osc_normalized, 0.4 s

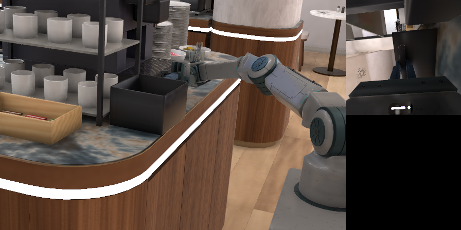R 592 -302 1013, 18 98 1, 0 1 -100, 15. Camera 86 1188 1427, 29 -91 -31, -94 -32 7

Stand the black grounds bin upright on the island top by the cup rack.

[-0.003, 0.004, 0.000, -0.016, 0.002, 0.001, 0.17]
